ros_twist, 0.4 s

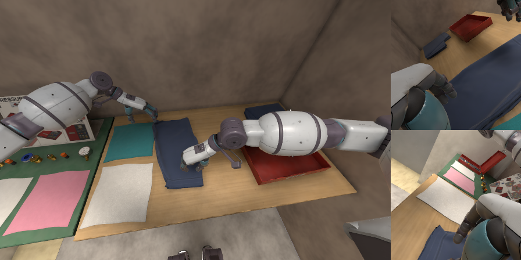R 402 -24 139, 0 11 -99, 4 99 11, 16, tips 21 33 153, 23 84 155, 9 54 93. L 705 217 164, 0 -4 -100, 0 100 -4, 100, tips 21 2 153, 30 -118 154, 6 -118 155. Base. Camera 157 -9 696, 64 -7 -77, -12 -99 0

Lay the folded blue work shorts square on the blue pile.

right_twist: {linear: {x: 0.012, y: -0.134, z: 0.005}, angular: {x: 0.05, y: 0.00, z: 0.00}}
right_gripper: {position: 0.016}
right_thumb: {thumb_x: 0.000, thumb_y: 0.000, thumb_z: 0.000}
right_index: {index_x: 0.000, index_y: 0.000, index_z: 0.000}
right_middle: {middle_x: 0.000, middle_y: 0.000, middle_z: 0.000}
left_twist: {linear: {x: -0.038, y: -0.044, z: 0.007}, angular: {x: 0.00, y: 0.00, z: 0.00}}
left_gripper: {position: 0.100}
left_thumb: {thumb_x: 0.000, thumb_y: 0.000, thumb_z: 0.000}
left_index: {index_x: 0.000, index_y: 0.000, index_z: 0.000}
left_middle: {middle_x: 0.000, middle_y: 0.000, middle_z: 0.000}
cmd_vel: {linear: {x: 0.000, y: 0.000}, angular: {z: 0.000}}
